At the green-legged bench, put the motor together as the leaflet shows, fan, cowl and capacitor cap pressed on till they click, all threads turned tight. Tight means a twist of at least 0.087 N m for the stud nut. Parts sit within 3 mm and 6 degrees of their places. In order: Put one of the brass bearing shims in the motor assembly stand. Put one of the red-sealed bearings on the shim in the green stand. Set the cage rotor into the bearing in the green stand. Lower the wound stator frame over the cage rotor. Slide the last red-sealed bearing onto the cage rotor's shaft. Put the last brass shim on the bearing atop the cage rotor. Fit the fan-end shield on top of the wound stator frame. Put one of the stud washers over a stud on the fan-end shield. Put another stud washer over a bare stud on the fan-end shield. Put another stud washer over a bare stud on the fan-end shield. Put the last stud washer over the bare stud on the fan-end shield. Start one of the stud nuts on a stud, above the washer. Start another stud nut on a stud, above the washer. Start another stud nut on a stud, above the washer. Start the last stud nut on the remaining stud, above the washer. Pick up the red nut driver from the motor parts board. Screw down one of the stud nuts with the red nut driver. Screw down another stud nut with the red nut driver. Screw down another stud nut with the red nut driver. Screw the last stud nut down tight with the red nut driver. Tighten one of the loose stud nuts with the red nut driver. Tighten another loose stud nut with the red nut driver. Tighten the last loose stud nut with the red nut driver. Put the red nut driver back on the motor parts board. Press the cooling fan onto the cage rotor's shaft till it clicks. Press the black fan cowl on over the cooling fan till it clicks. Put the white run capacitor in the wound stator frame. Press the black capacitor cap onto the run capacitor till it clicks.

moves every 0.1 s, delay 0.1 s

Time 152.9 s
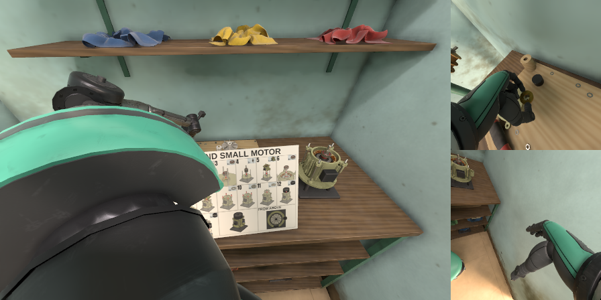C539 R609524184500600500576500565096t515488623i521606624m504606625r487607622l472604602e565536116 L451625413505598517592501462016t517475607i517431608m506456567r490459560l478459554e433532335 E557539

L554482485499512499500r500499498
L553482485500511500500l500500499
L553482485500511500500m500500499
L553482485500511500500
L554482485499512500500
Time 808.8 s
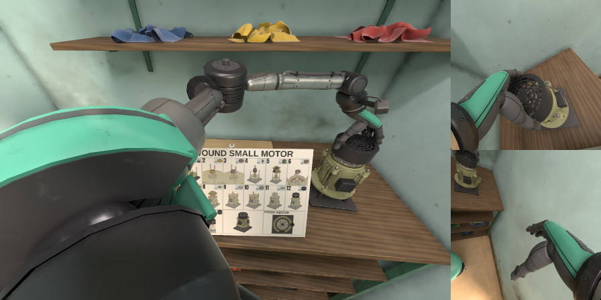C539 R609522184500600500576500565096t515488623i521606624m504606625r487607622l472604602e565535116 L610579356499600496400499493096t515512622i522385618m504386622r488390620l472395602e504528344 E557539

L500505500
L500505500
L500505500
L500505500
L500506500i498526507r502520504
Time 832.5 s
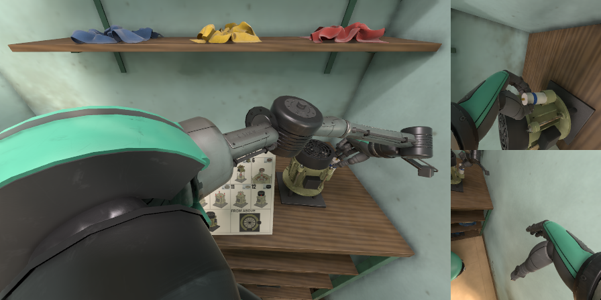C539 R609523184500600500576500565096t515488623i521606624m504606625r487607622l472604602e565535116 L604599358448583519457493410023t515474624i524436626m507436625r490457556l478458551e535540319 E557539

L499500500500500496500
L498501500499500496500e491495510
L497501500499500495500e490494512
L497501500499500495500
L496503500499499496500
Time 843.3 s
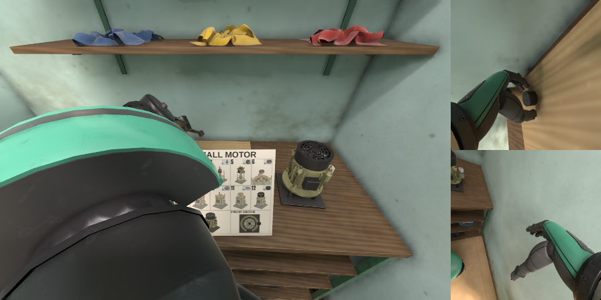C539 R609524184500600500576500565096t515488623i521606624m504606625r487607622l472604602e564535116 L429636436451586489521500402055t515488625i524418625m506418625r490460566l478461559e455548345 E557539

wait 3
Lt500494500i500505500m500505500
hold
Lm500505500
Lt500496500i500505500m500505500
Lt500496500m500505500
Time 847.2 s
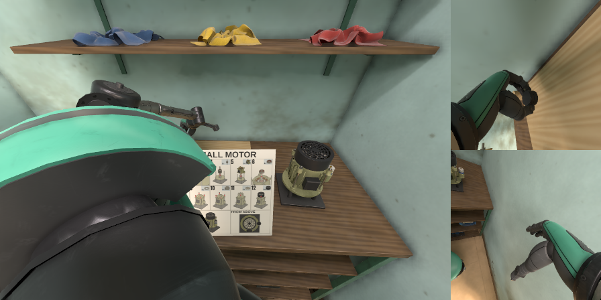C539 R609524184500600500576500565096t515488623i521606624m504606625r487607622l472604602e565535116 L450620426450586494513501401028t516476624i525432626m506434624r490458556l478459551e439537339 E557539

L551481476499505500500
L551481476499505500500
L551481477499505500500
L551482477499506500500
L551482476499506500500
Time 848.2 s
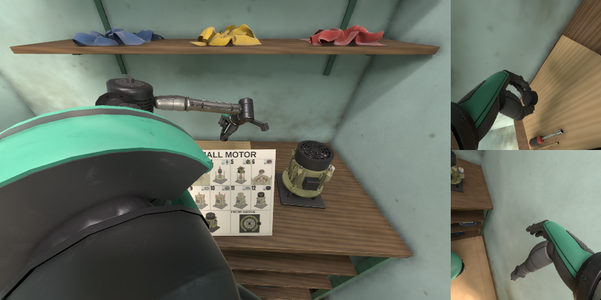C539 R609524184500600500576500565096t515488623i521606624m504606625r487607622l472604602e565535115 L504600402450587504492501400028t515476624i525432626m506434624r490457556l478459551e449537344 E557539

L551480477499506500500e532495509
L550482477499505500500e534497508
L550481477500505500500e537494507
L550481477500506500500t502477493
L550481477500506500500
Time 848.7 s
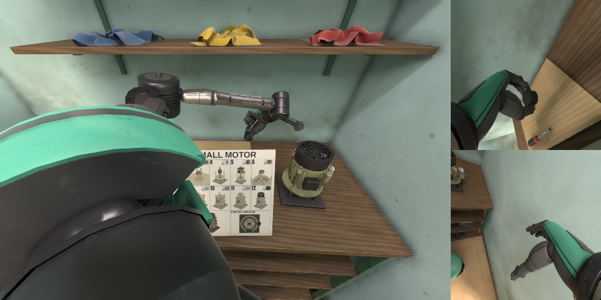C539 R609524184500600500576500565096t515488623i521606624m504606625r487607622l472604602e564535115 L530590391451587508483500402029t517476624i524431626m506433625r490457556l478459551e466534349 E557539

L550480477500506500500
L550481477500505500500
L550481478500505500500
L550482478500505500500e545492493
L551484477500505500500e547490488
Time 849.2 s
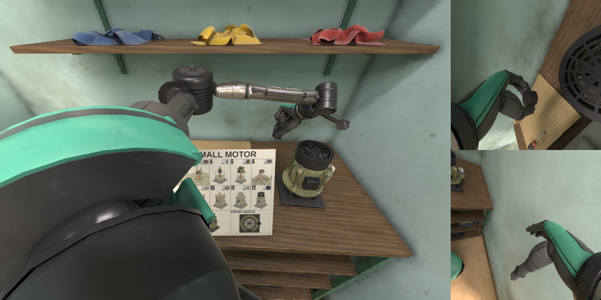C539 R609524184500600500576500565096t515488623i521606624m504606625r487607622l472604602e565535116 L556580379452587513473500404029t516476624i524431626m506433625r490457556l478459551e487531348 E557539

L552487476500505499500
L552492476500504499500
L553494476500503500500t502476493i498515496m499508497
L553496476500502500500t503473491i498516495m499510496
L554497476501502499500t503470490i497518495m500511496
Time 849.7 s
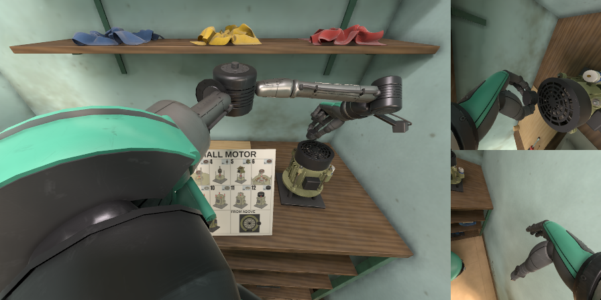C539 R609524184500600500576500565096t515488623i521606624m504606625r487607622l472604602e565535116 L583574367453587516466499406029t516476624i524431626m506433625r490457556l478459551e512529340 E557539

L550504478501502499500t503469488i497519494m500512495
L543514481t503469489
L530527487
L515536494e515514481
L503538499
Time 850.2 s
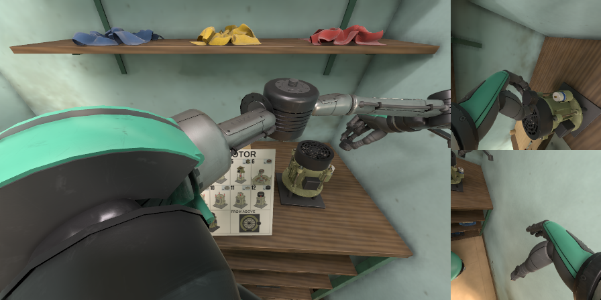C539 R609524184500600500576500565096t515488623i521606624m504606625r487607622l472604602e564535116 L606579357453586517464499407028t516475624i524431626m506434624r490457556l478459551e534533321 E557539

L499534502
L499528501t503472491i497517495m500510497
L500520500t502478493i498514496m500507498
L500513500
L500509500
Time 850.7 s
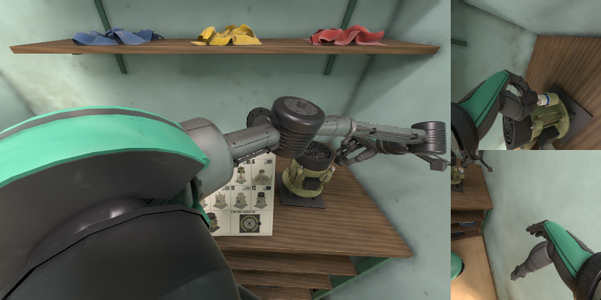C539 R609524184500600500576500565096t515488623i521606624m504606625r487607622l472604602e565535115 L607594356453587517464500407028t516475624i524431626m506433625r490457556l478459551e536539318 E557539

L500505500
hold
hold
hold
L499500500
L498500501500500499500
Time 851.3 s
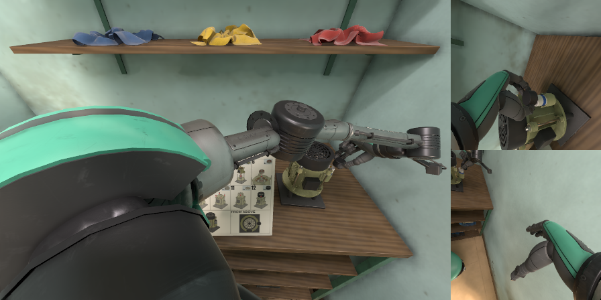C539 R609524184500600500576500565096t515488623i521606624m504606625r487607622l472604602e564535115 L607597357453587518464500407028t515476624i524431626m506433625r490457556l478459551e536541318 E557539

L495500502500500498500
L494500502500500497500
L493500502500500497500
L493500502500500497500
L494500502500500497500
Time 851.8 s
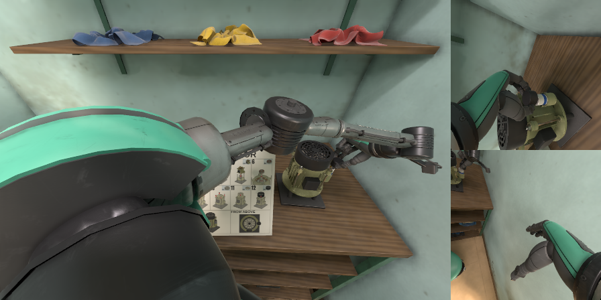C539 R609524184500600500576500565096t515488623i521606624m504606625r487607622l472604602e564535116 L605598357456588518464501407028t515476624i524431626m506433625r490457556l478459551e532540323 E557539

L494501501500500497500
L495501501500500497500
L495503502500500497500
L497504501
L498505501
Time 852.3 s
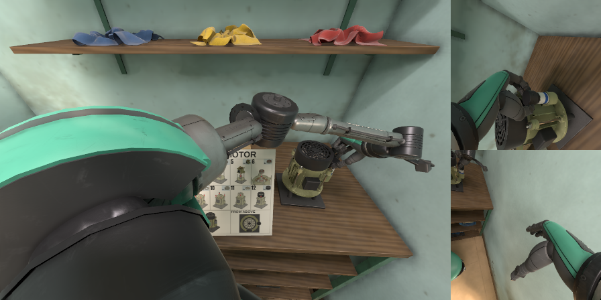C539 R609524184500600500576500565096t515488623i521606624m504606625r487607622l472604602e564535116 L602599358461590519464504407028t515476624i524431626m506433625r490457556l478459551e527540328 E557539

L499505500
L500506500
L500507500
L499509500t503475492i497516495m500510496
L499511500t504472491i497518495m500511496
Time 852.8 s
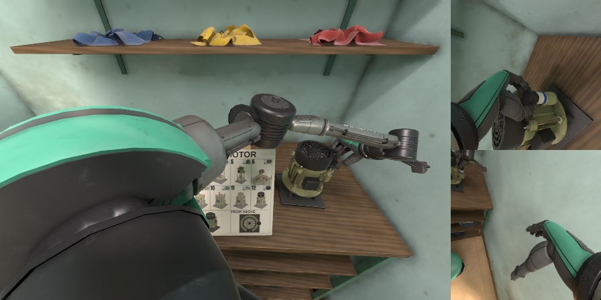C539 R609524184500600500576500565096t515488623i521606624m504606625r487607622l472604602e565535116 L602600359462590519464504407028t515476624i524431626m506433625r489457556l478459551e527541328 E557539

L499513499t504469489i497519494m500512495
L499515499t502470489m499513494
L498517500l500499500
L498519500m499513495
L498522500
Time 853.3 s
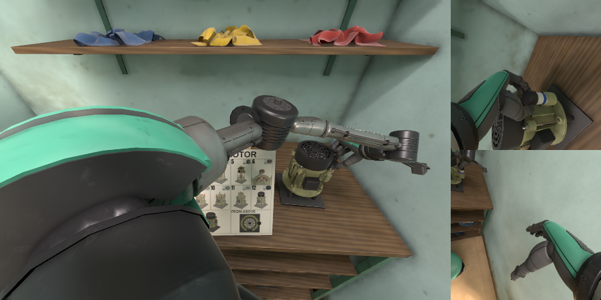C539 R609524184500600500576500565096t515488623i521606624m504606625r487607622l472604602e565536116 L603601359461590520464505407028t515475624i524431626m506434624r489457556l477459551e528542328 E557539

L501501502499500500500
hold
hold
hold
hold
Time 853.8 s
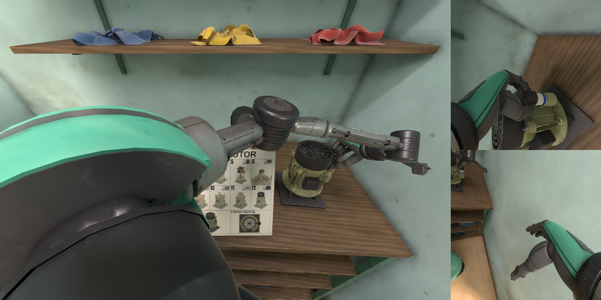C539 R609524184500600500576500565096t515488623i521606624m504606625r487607622l472604602e564535115 L603601359460590520464504407028t515475624i524431626m505434624r489457555l477458551e528542326 E557539

hold
L499496500
L499494501l501500499
L500493501
L500494500t503477494i499515496m500509497
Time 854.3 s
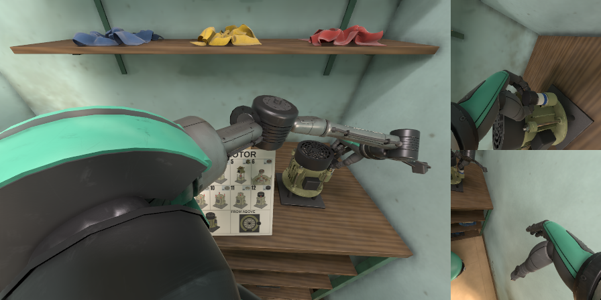C539 R609524184500600500576500565096t515488623i521606624m504606625r487607622l472604602e564535116 L602600359461590519464504407028t515475624i524431626m505434624r489457555l477458551e528541328 E557539

L500494500t502479494i499514496m500508497
L500495500
hold
hold
L500499500
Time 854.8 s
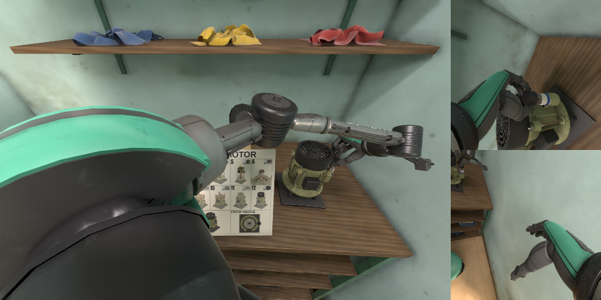C539 R609524184500600500576500565096t515488623i521606624m504606625r487607622l472604602e564535116 L603597359461590519464504407028t514476624i525432626m505434625r489457555l478458550e528541328 E557539

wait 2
L499502499500500499500
L498504498500500498500
L498505499t504478494
L499505500500500499500
L499506500
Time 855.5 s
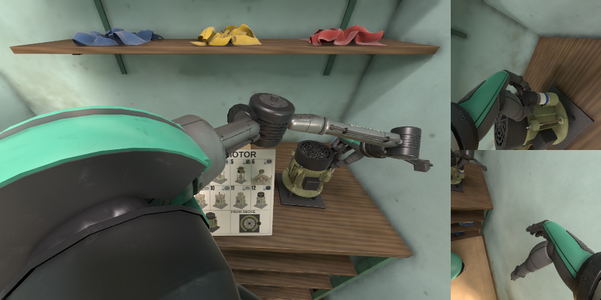C539 R609524184500600500576500565096t515488623i521606624m504606625r487607622l472604602e564535116 L602598359463591520464505407028t514476624i525432626m505434625r489457555l478458550e527541329 E557539

L499506499
L500505500
L500507500499500500500t503476493i497514496m500509497
L499509500t503473491i497516495m500510496
L499511500t504470490i497517495m500511496
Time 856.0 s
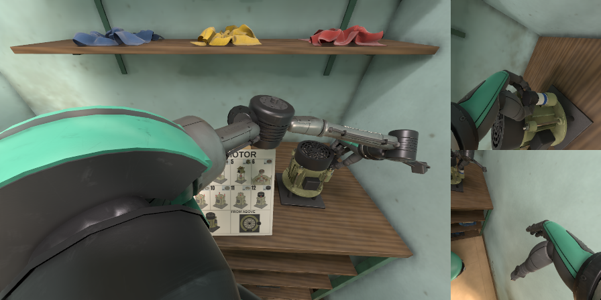C539 R609524184500600500576500565096t515488623i521606624m504606625r487607622l472604602e565535116 L602600359463591520464506407028t515476624i525432626m505434624r489457555l477458550e527542329 E557539

L499513500t504469489i498518494m500512495
L499515500t503470489
L498517500
L498519500
L498521500
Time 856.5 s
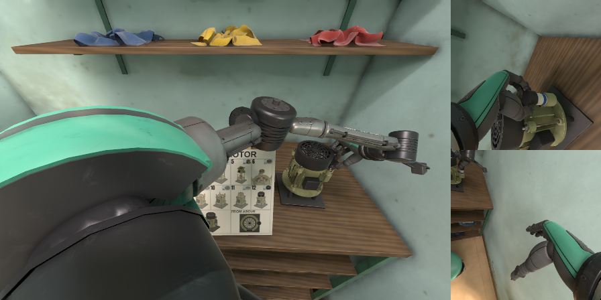C539 R609524184500600500576500565096t515488623i521606624m504606625r487607622l472604602e565536116 L603601359462590521464506407028t515475624i525432626m505434624r489457555l476458551e528543328 E557539

L501501502500500500500
hold
L501501503
hold
hold
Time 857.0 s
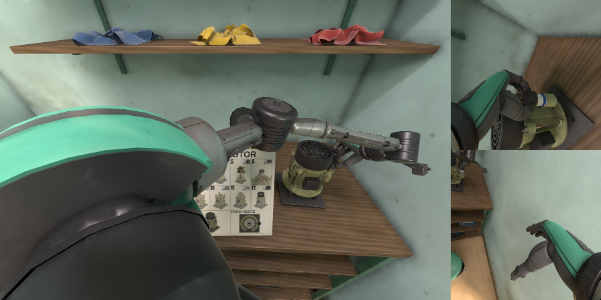C539 R609524184500600500576500565096t515488623i521606624m504606625r487607622l472604602e564535115 L603601359461590521464506407028t515475624i525432626m505434624r489457555l477458550e528543327 E557539

hold
L499496500t503473491i497517495m500511496
L499494500t503470490i497518495m500512496
L500492500t503473491i497516495m500511496
L500493500t502479494i498514496m500508497
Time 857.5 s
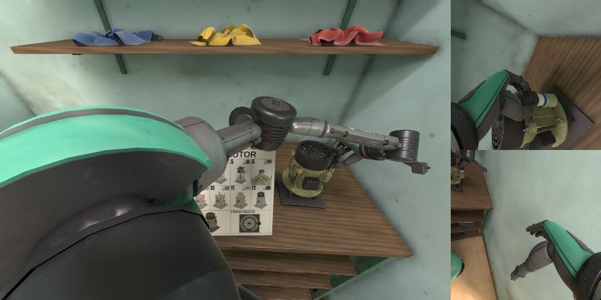C539 R609524184500600500576500565096t515488623i521606624m504606625r487607622l472604602e564535116 L603600359462590521464506407028t515475624i525432626m506434624r489457555l478458550e527542328 E557539

L500494500t503479494
L500496500
hold
L500499500
hold
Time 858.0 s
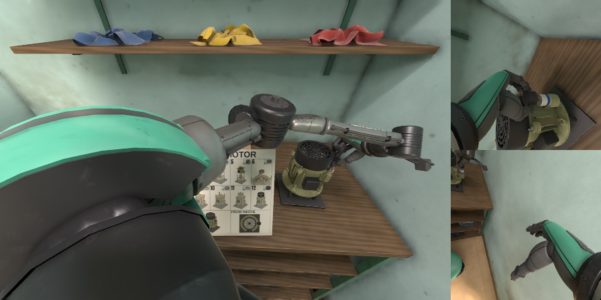C539 R609524184500600500576500565096t515488623i521606624m504606625r487607622l472604602e564535116 L603597359462590521464506407028t514476624i525432626m506434625r489457555l478458550e527541328 E557539

hold
L499501500499500500500
L498502499
L497504498499500499500
L498505499
L498506500
L499506500
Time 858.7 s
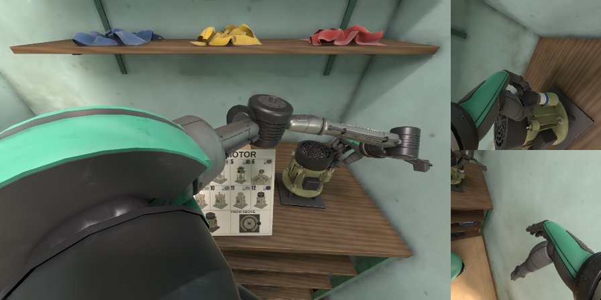C539 R609524184500600500576500565096t515488623i521606624m504606625r487607622l472604602e564535116 L602599359463591520464505407028t514476624i525432626m506434625r489457555l478458550e526542329 E557539

L500505500
L500505500
L500508500499500500500t504475493i497515496m500510496
L499510500t504472491i497516495m500511495
L499512500t504469490i497518495m500513495
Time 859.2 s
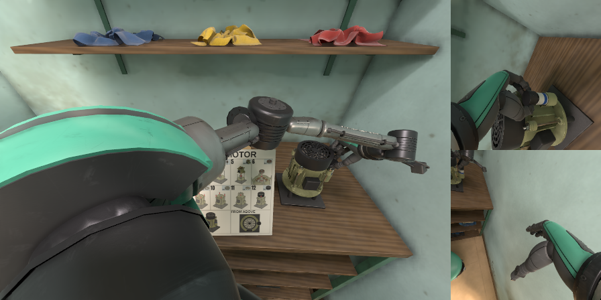C539 R609524184500600500576500565096t515488623i521606624m504606625r487607622l472604602e565535116 L602600359463591520464506407028t514476624i525432626m506434625r489457555l477458550e527543329 E557539

L499514500t504469489
L499516500t503470489m500512495
L498519500
L498521500
L501502502500500500500
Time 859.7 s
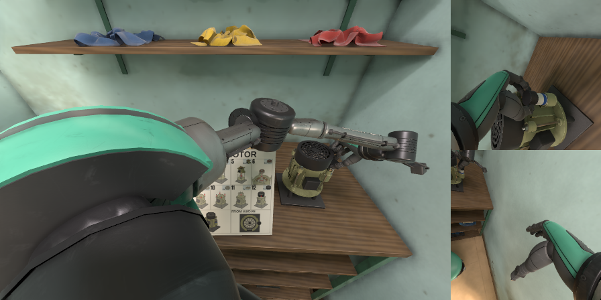C539 R609524184500600501576500565096t515488623i521606624m504606625r487607622l472604602e565536116 L603601360463590521464507407028t515475624i525432626m506434624r489457555l476458551e528543329 E557539

L501501503
hold
hold
hold
hold
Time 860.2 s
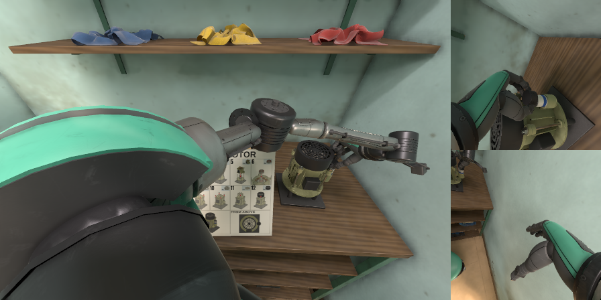C539 R609524184500600500576500565096t515488623i521606624m504606625r487607622l472604602e564535115 L603601359462590521464506407028t514475624i525432626m506434624r489457555l478458550e527543327 E557539

L499496499
L499494500
L500493500
L500493500t503477494i497514496m500509497
L500493499t503479494m500508497
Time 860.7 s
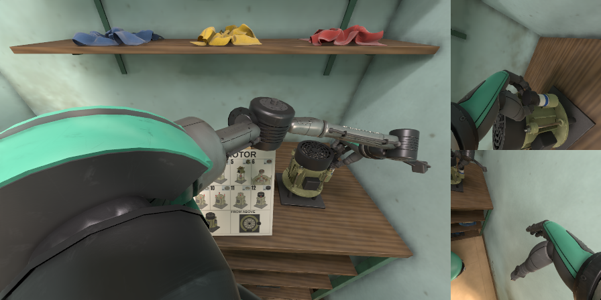C539 R609524184500600500576500565096t515488623i521606624m504606625r487607622l472604602e564535115 L603599359463590521464506407028t514475624i525432626m506434624r489457556l478458550e527543328 E557539

L500494500
Li498513496
hold
L500500500
hold
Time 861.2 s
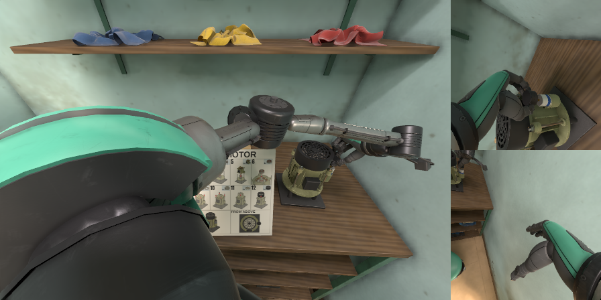C539 R609524184500600500576500565096t515488623i521606624m504606625r487607622l472604602e564535116 L603597359463590521464507407028t515476624i525432626m507434624r489457556l478458550e527542328 E557539

hold
L498502499499500499500
L497503498498500498500
L497504499
L498505499498500499500
L499506499
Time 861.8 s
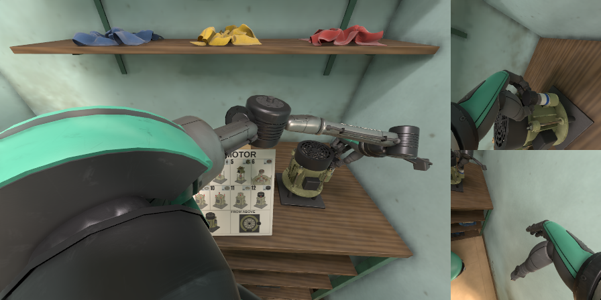C539 R609524184500600500576500565096t515488623i521606624m504606625r487607622l472604602e564535116 L602598359464591519464506407028t515476624i525432626m507434624r489457556l478458550e525542330 E557539

L499506499
L500506500
L500507500t502477493i497514496m499509496
L499509500t502474492i497515496m499511496
L499512500t503471490i497517495m499512495
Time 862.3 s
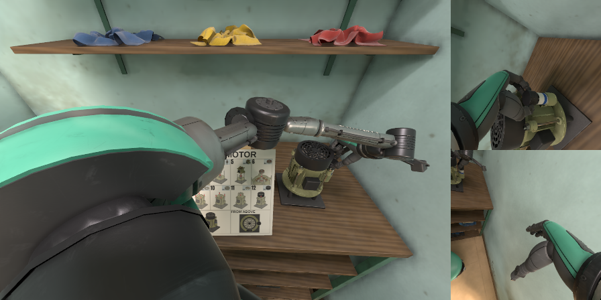C539 R609524184500600500576500565096t515488623i521606624m504606625r487607622l472604602e565535116 L602600359465592519464505407028t515476624i525432626m507434624r489457556l477458550e525543330 E557539

L499514500t503469489
L499516500i497518494
L498518500
L498520500
L501502502500500500500
